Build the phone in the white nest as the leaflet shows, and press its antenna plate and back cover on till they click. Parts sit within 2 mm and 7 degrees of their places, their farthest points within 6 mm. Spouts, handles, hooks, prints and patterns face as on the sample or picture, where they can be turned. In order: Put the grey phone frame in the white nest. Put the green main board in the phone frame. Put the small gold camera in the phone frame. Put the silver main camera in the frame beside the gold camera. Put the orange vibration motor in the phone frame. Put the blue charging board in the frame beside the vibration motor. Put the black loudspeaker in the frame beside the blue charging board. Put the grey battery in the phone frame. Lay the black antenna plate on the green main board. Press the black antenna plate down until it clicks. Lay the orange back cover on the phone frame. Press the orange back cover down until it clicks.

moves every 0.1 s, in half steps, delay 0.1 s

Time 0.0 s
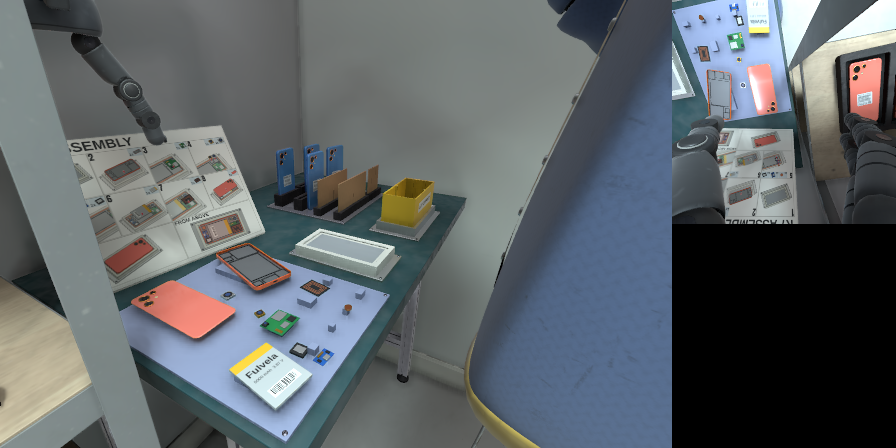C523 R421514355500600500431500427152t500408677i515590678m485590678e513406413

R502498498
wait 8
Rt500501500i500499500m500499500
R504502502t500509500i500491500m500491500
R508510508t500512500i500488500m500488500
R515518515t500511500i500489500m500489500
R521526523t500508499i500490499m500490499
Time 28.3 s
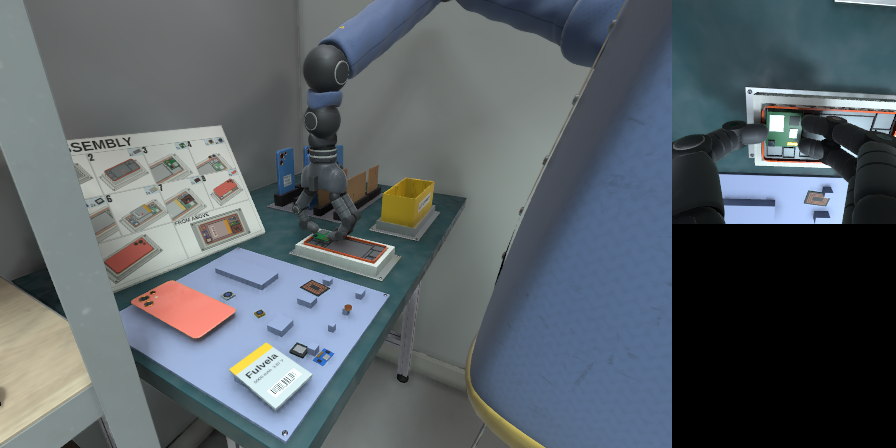C523 R496582430501600500586499450036t500470658i515529660m485529660e567436484

R500500498
R502502500
hold
hold
hold
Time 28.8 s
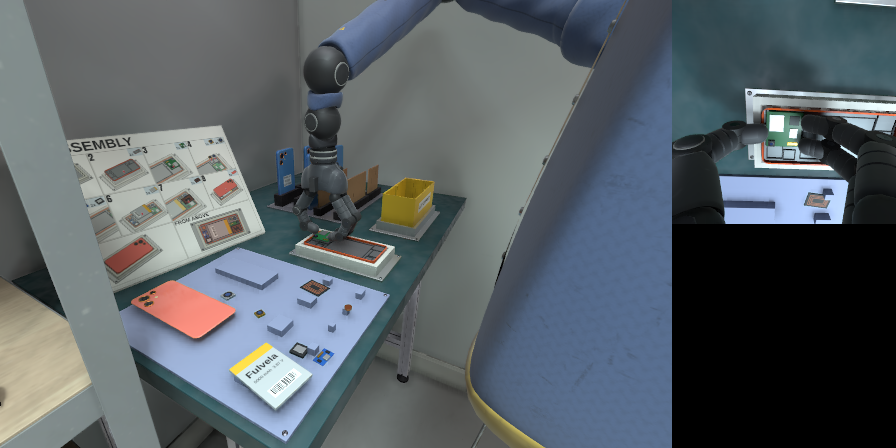C523 R496582431501600500586499450036t500470658i515529660m485529660e567436485

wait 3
R500498498t500501500
Rt500499500i500499500m500499500
Rt500498500i500502500m500502500
Rt500497500i500503500m500503500
hold
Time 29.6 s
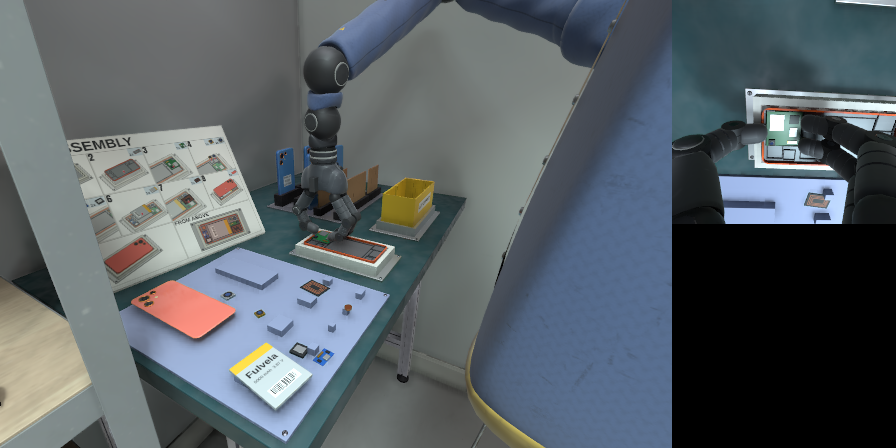C523 R496582431501600500586499450038t500469658i515529660m485529660e567436485

Ri500502500m500502500
hold
Rm500501500
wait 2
R500486496t500502500m500499500
R498474492500504500500t500504500i500498500m500498500
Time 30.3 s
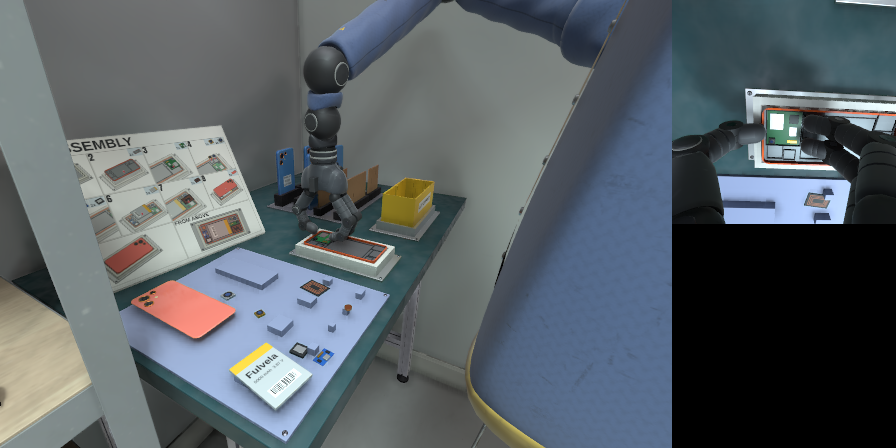C523 R496582431502600500586498450043t500467658i515532660m485532660e567436485

R489472473500518500500t500501500i500499500m500499500
R479478447500536500500t500502500i500498500m500498500e467496484
R472488425500548500500i500497500m500497500e447502477
R469494414500556500500t500501500i500499500m500499500e437510475
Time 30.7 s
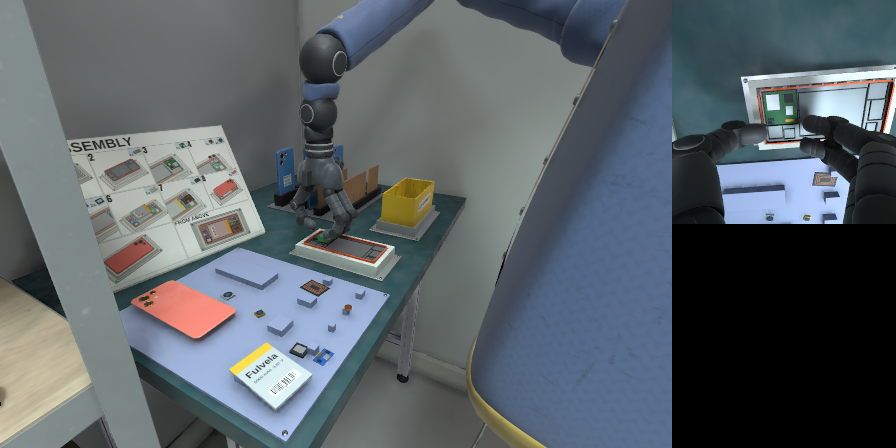C523 R493577424501600499576499435038t500469658i515530660m485530660e564434483

R467498410500562500500t500503499i500498499m500498499e435518475
R467498412498566500500t500499500i500499500m500499500e434520471
R469500412498568500500t500501500i500498500m500498500
R467496412498570500500t500499500i500500501m500500501
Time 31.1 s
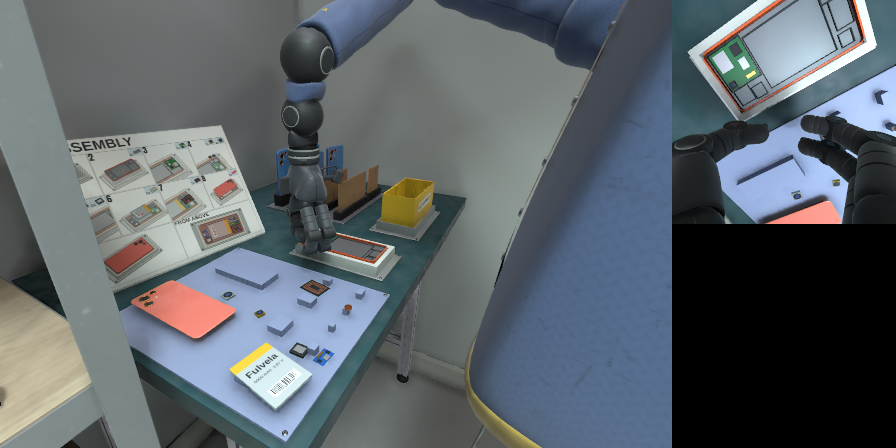C523 R486577405501600499540499408035t500471658i515528659m485528659e550436476

R467498410498570500500t500502500i500498500m500498500
R467498410498570500500t500500501i500500501m500500501e434522461
R467500410500568500500e434518460
R469498412500564500500i500501500m500501500e436520457
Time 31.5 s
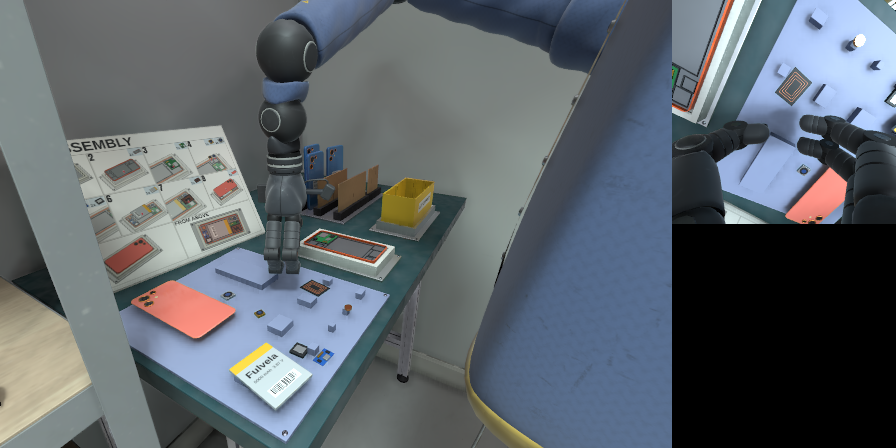C523 R479577387500600498490498401034t500471658i515527660m485527660e535440468

R469498412498558500500e437524453
R469500416498552502500e441522453
R476510429498540502500
R483520451500526500500
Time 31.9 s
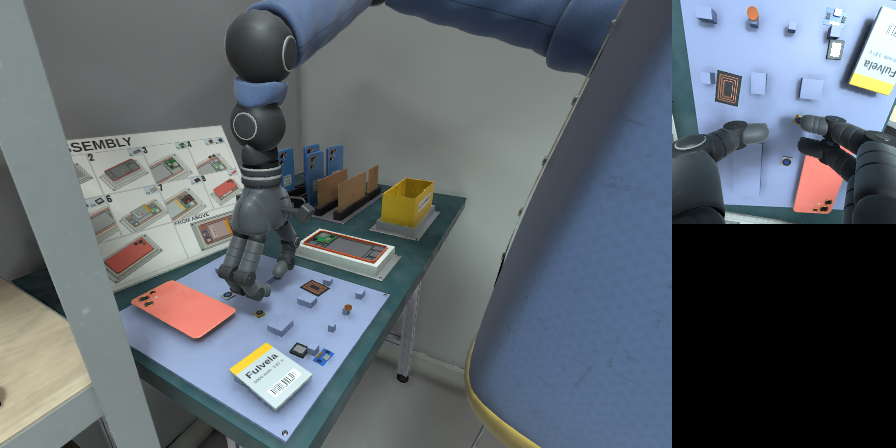C523 R472578369498600498451498413035t500471659i515528660m485528660e521444457

R491522474500512500500
R497518490
R502510498
hold
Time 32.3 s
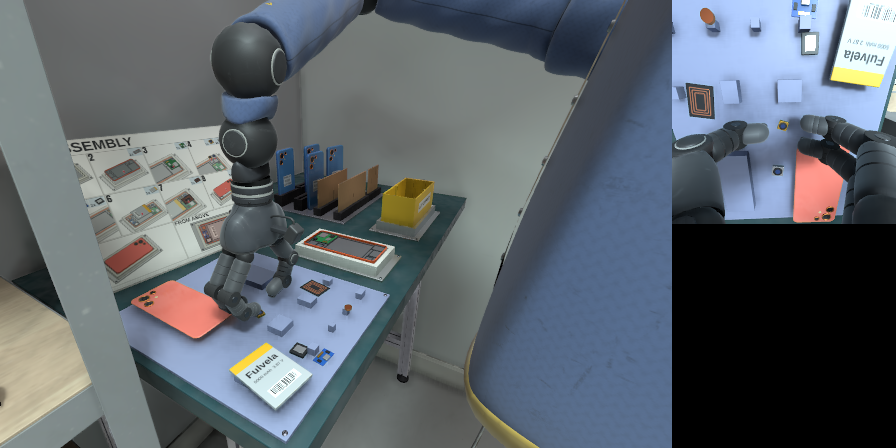C523 R470582365498600498444498417035t500471659i515528660m485528660e515448453

R500498498500500500500
hold
hold
hold
hold
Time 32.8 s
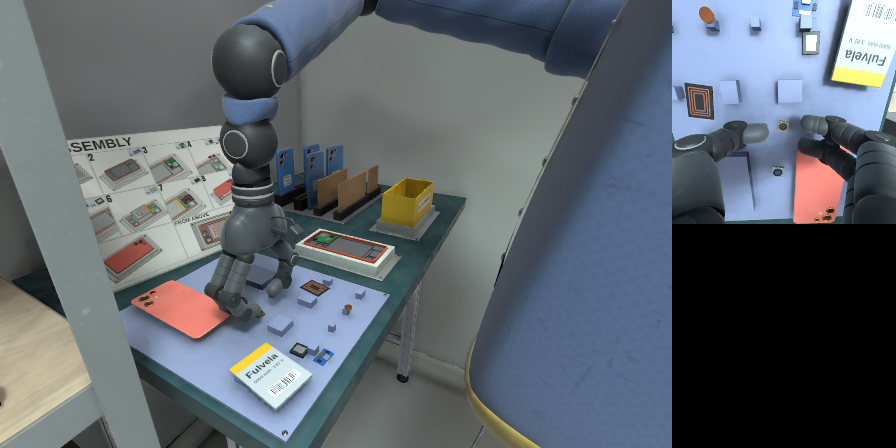C523 R470582365498600498444498417035t500471659i515528660m485528660e515449453

hold
R502504496t500505500i500492500m500492500
R502510496i500490500m500490500
R500514496t500505500i500495500m500495500
R500514496500502500500t500503500i500495500m500495500
R502516496t500502500
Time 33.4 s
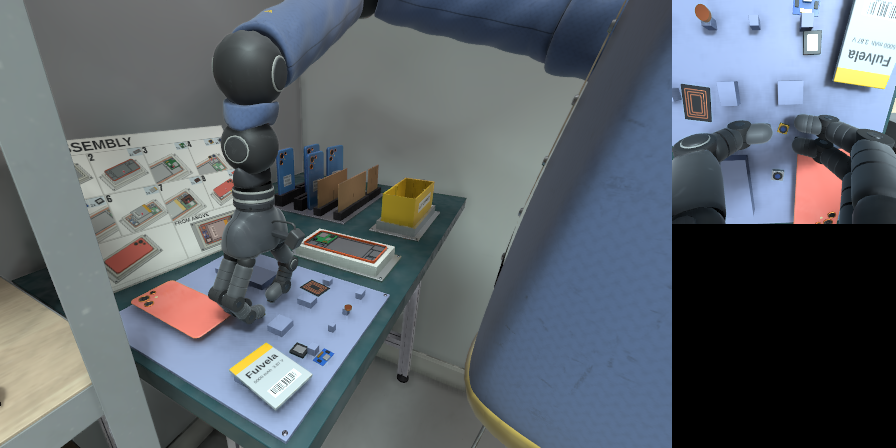C523 R471584365498600498444498417023t500475659i515520660m485520660e514450453

R502516496t500503500
R500514498t500504500
R500510498t500501498i500498499m500498499
R500508498t500502499i500501500m500500499
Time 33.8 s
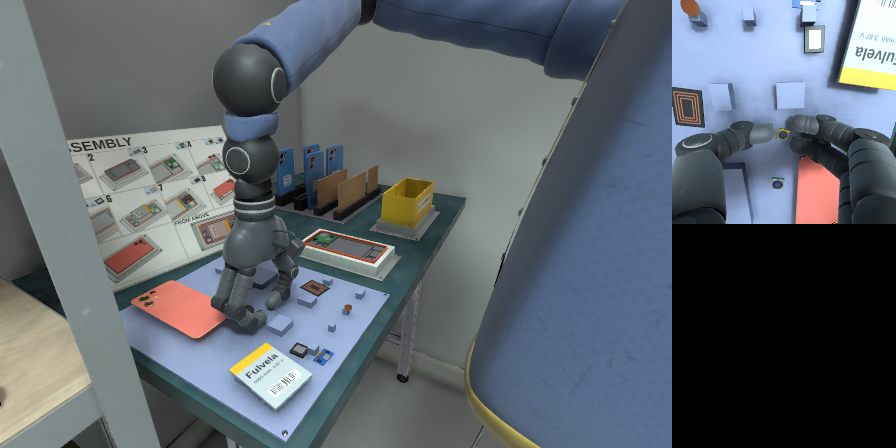C523 R471588365499600498443498418016t500479659i515518660m485518660e513454453

R500506496t500501500i500501500m500501500
Rm500501501e498498496
Rt500499501i500499500
Rt500501500i500498499m500498499
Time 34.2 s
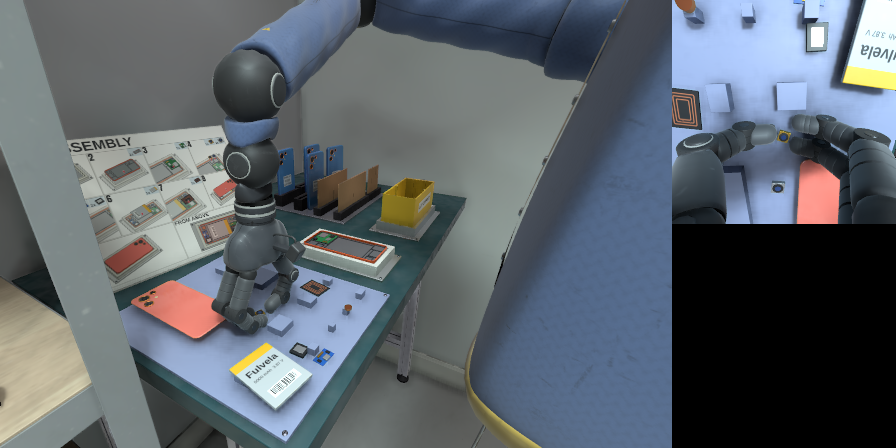C523 R471589365499600498443498418015t500480658i515518660m485518660e513454452

Rt500502499i500497499m500497499
hold
Rt500502500i500498500
R500500498t500502500i500498500m500498500
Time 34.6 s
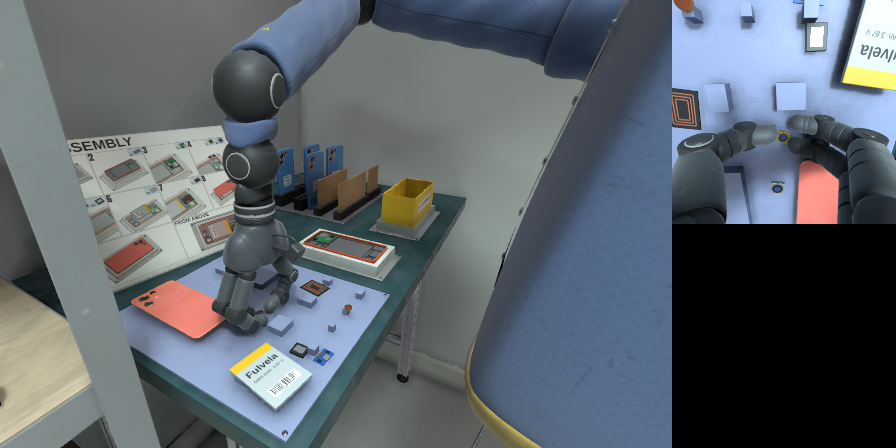C523 R471589365499600498443498418011t500482657i515516659m485515659e513453452

hold
Ri500498500
Rt500502500m500499500
hold
R500498498i500499500m500498500
R500490498i500499500
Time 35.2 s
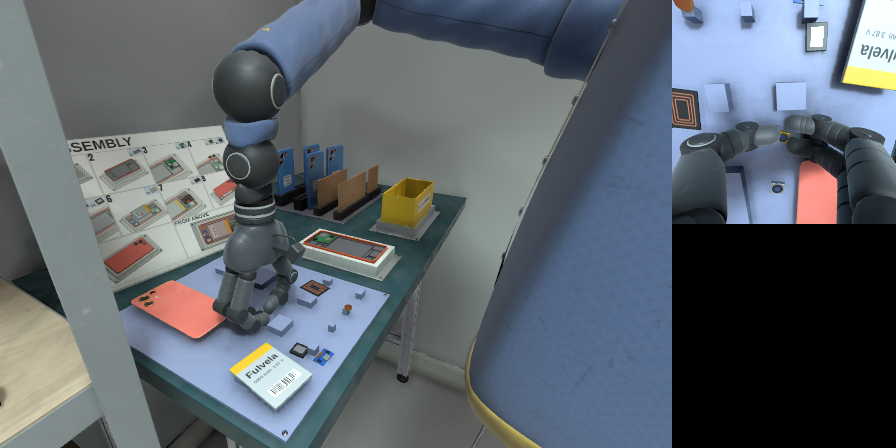C523 R471589365498600498443498418007t500484657i515513659m485514659e513454452

R500478498t500502500m500497499
R500454500500496500500i500499500
R504440508500492500500i500499500
R518450539502488500500t500503499
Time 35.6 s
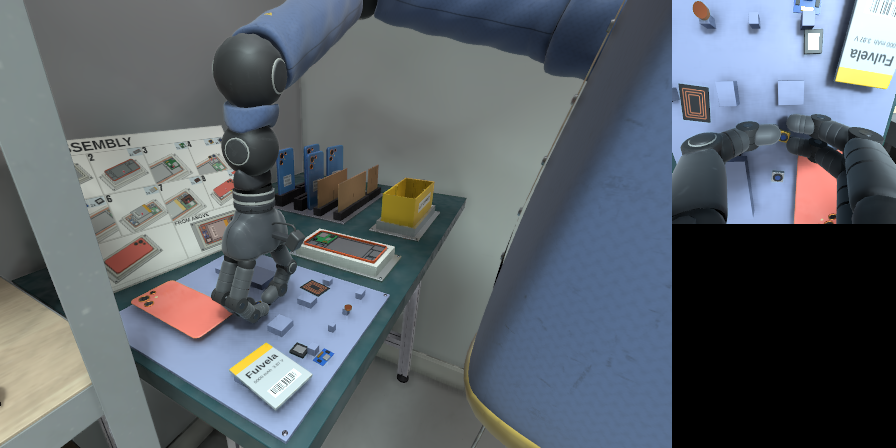C523 R471583365498600498445497417006t500484658i515512659m485514660e514450453

R532472572502486500500i500499500m500496499e567470556
R539490592500486500500e580484568
R541496596500486498500i500499500e584492572
R541498594500484498500i500499500e584496566
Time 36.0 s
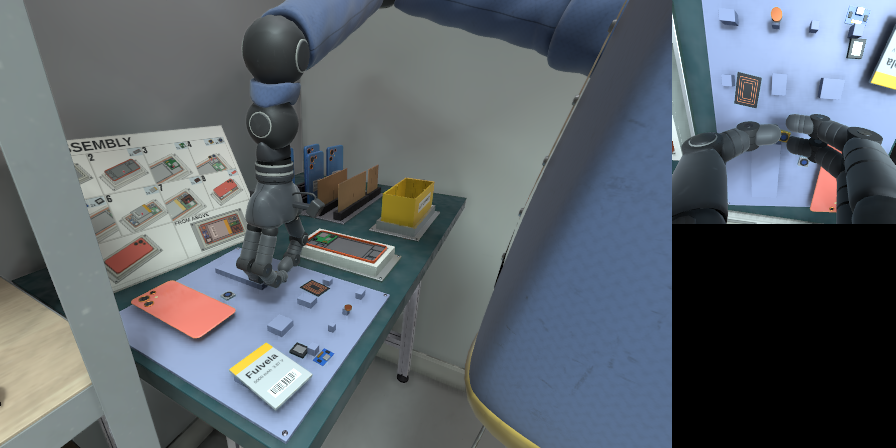C523 R477578381498600498453497412005t500485658i515511659m485514660e527444463

R541498592500484500500m500495498e585496560
R541498592502484500500
R541496592502486500500
R539498592502486498500e587500549
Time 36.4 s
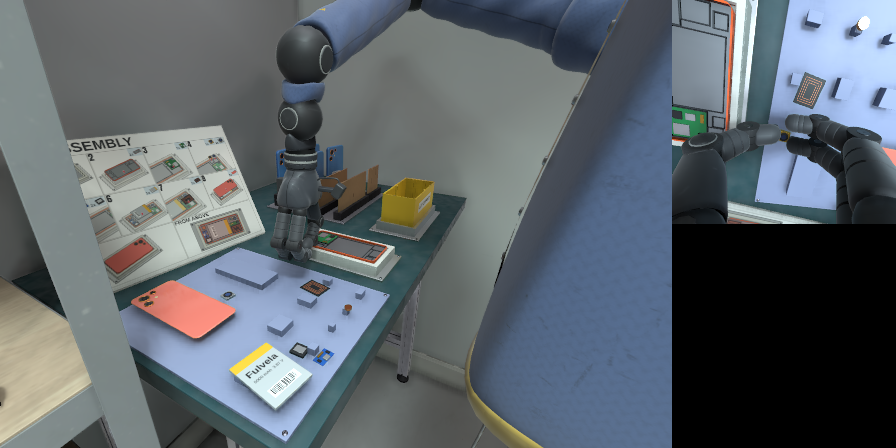C523 R486578401499600498464497407005t500485658i515510659m485514660e545442476

R537500588502488498500e582498542
R530508567502490500500e564506533
R520516543502494500500e539516524
R509518520e515516513
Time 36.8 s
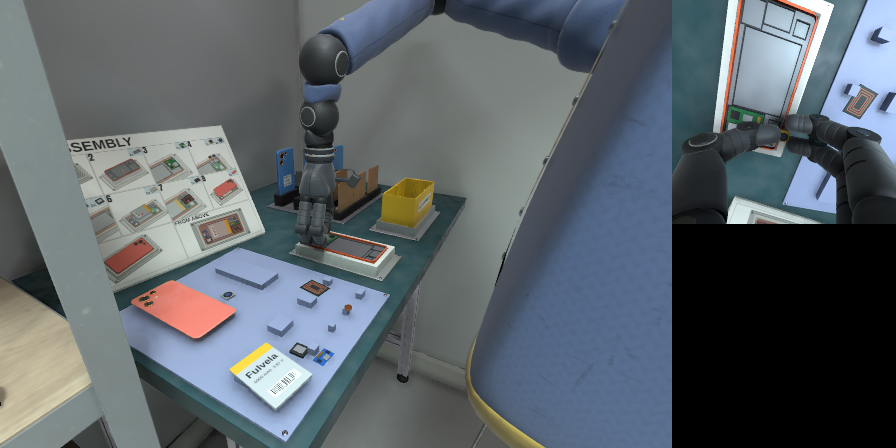C523 R493579418499600497472497404005t500485658i515510659m485514660e562443485

R502514504e502512506
R500508496
R500502496500500500500
hold
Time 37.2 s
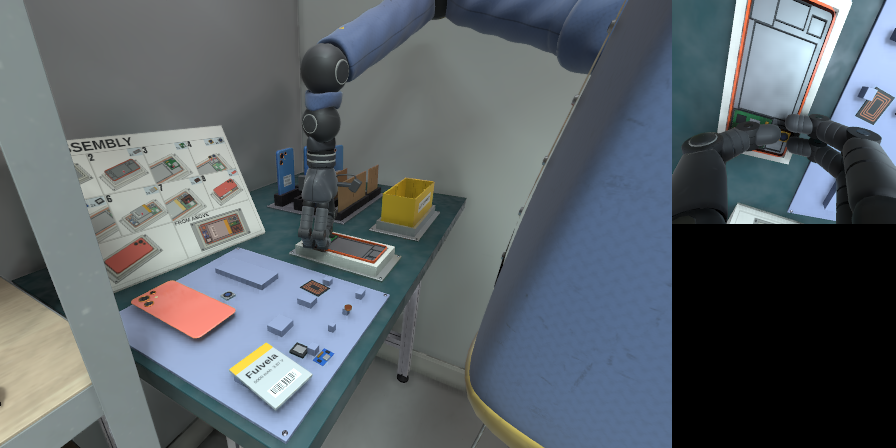C523 R494582420499600498472498404005t500485658i515510659m485514660e563445486

hold
hold
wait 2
R504496498
R506496500
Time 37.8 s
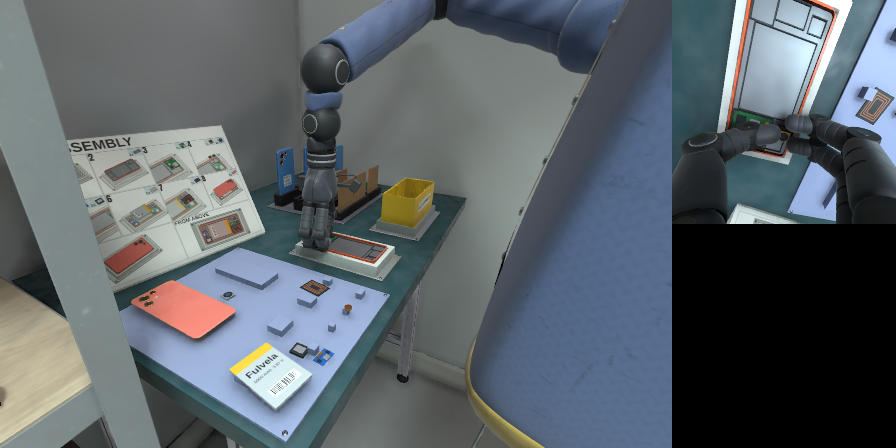C523 R494582420499600498472498404005t500485658i515510659m485514660e563445487

hold
hold
hold
hold
hold
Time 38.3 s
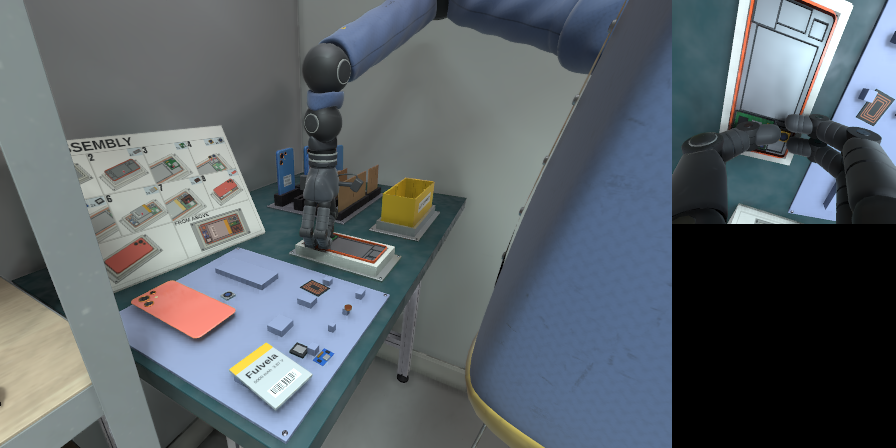C523 R495582420499600498472498404005t500485658i515510659m485514660e564445487

hold
R500500498
R500500498500498500500
hold
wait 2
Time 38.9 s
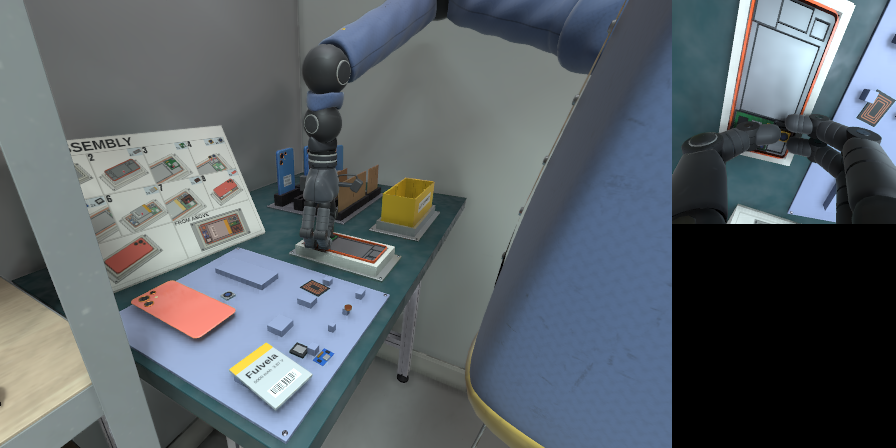C523 R495582420499600498473497404005t500485658i515510659m485514660e564445487

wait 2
Rt500502499m500497499
Rt500499500m500499500
Rt500498500i500502500m500502500
Rt500497500i500503500m500503500
Rt500498500i500505500
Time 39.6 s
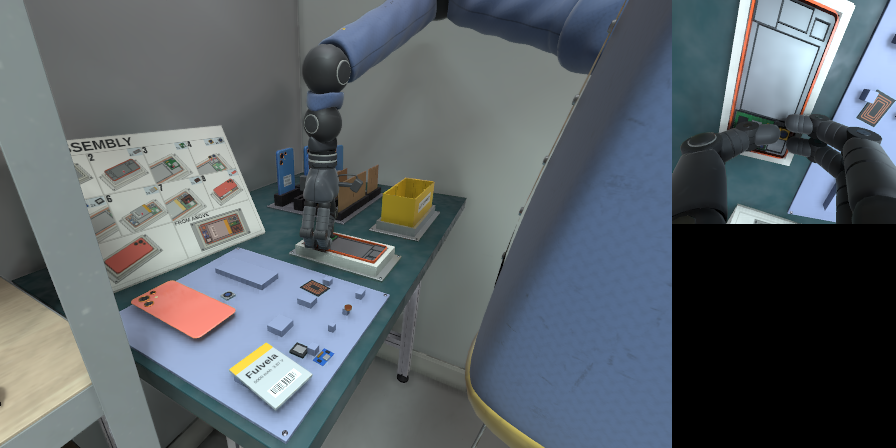C523 R495582420499600498473497404007t500483658i515511659m485514661e564445487

Ri500504501
Ri500503501
Ri500502501
hold
Rt500500501
Rm500500499
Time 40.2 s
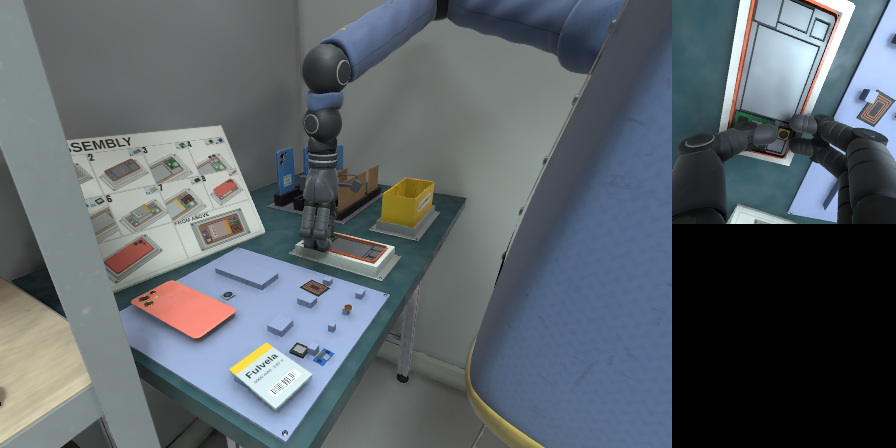C523 R495582420499600498473497404012t500482659i515516660m485517660e564445487

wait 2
R498484496502498500500t500496500i500504500m500504500
R492472492502492500500
R471472474500478500500
R451482453500462500500e444484469
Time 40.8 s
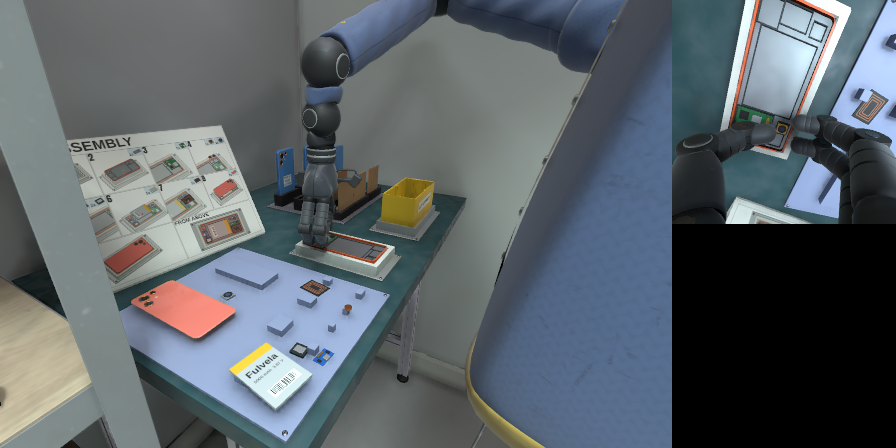C523 R493579419499600498477498403018t500479659i515519660m485520660e564443486

R435490437500450500500e419484454
R428494430500444500500e413490449
R428498428500440500500e413494445
R430498428500438502500e417494442
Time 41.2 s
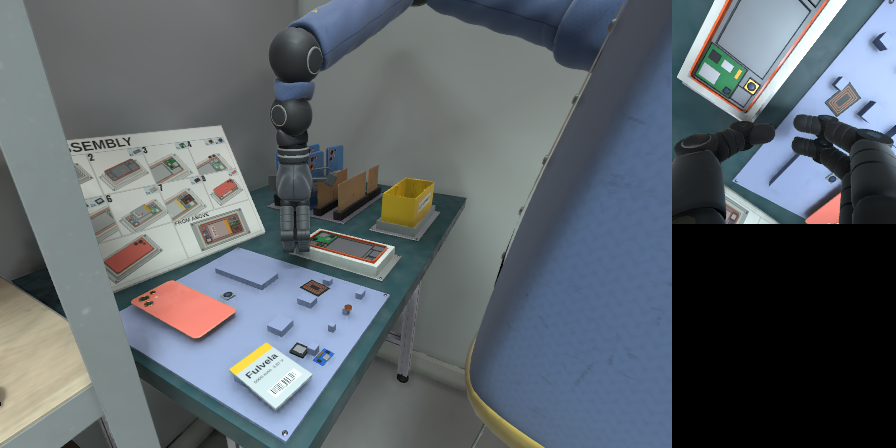C523 R480577406501600498514498401020t500478659i515520660m485521660e548440477

R430496430500438502500e421494440
R430496428500440502500e422494436
R428498428500442502500e424496432
R430500430500446502500e430498434
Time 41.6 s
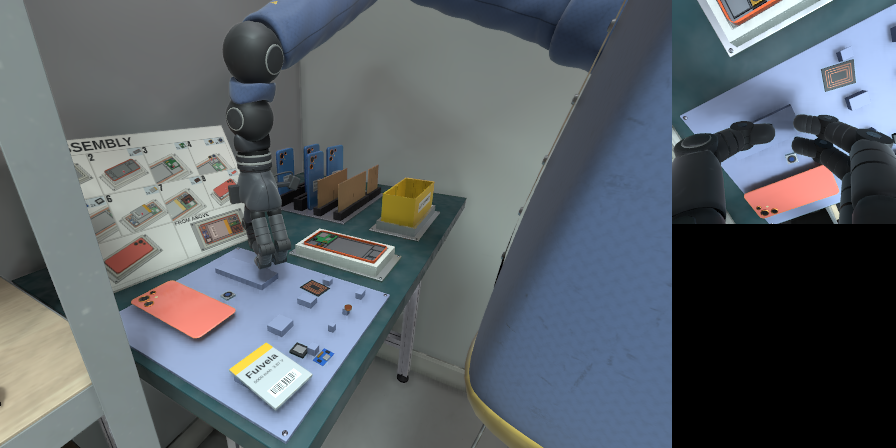C523 R465577392501600498556498417020t500478659i515520660m485521660e530437463

R443508441500456502500
R457516454500466502500
R477522475500480500500
R491520490
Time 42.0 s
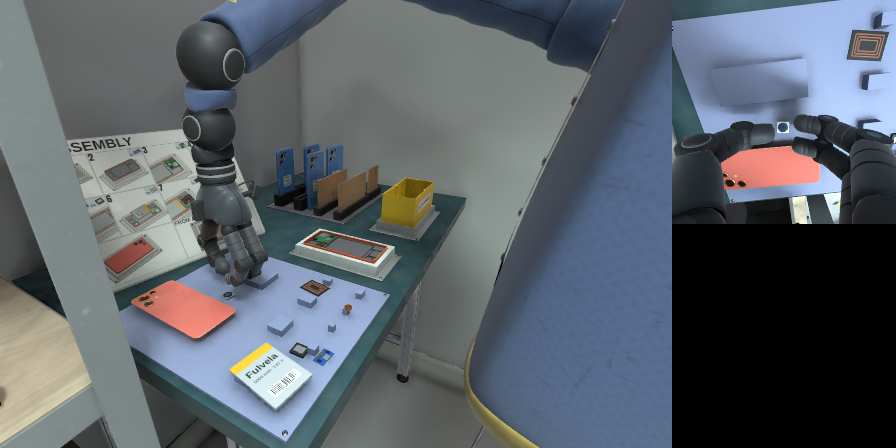C523 R453580381502600499578498438020t500478659i515520660m485521660e517438450

R500512498
R502502498500502502500
R502498498
hold
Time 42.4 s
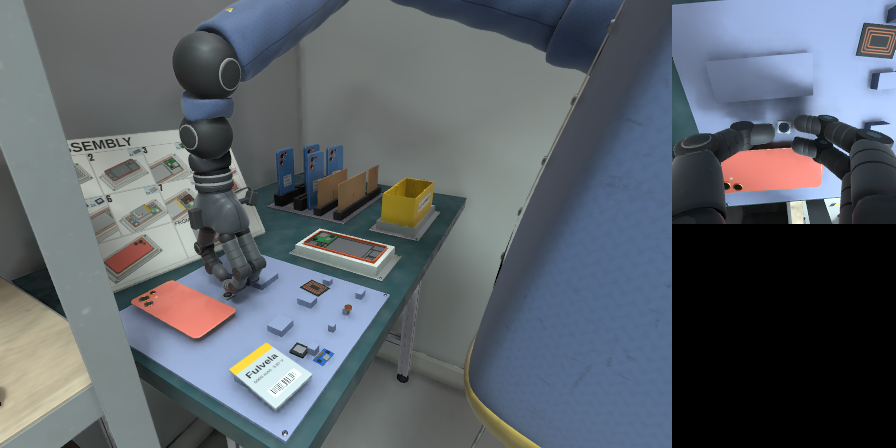C523 R453582381502600499579498438020t500478659i515520660m485521660e515440449

hold
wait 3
R500508496
R502518496
R502526496
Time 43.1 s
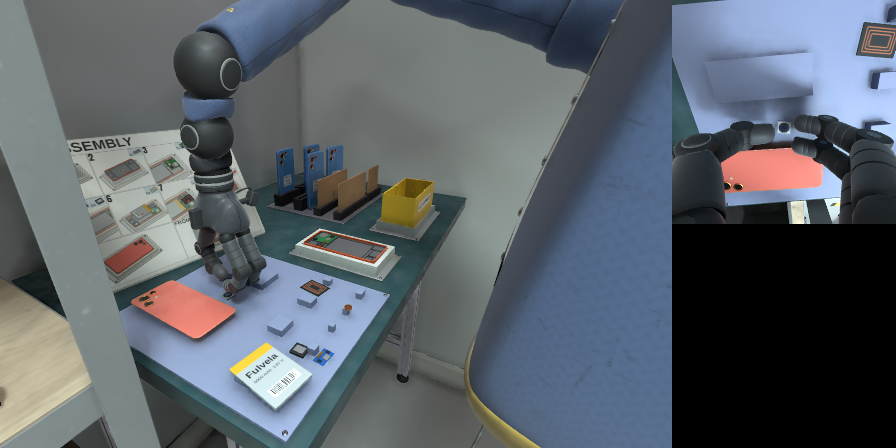C523 R453584381501600499579498438020t500478659i515520660m485521660e515441449

R500526498
R500520498
R500512498e496508498
R500506496
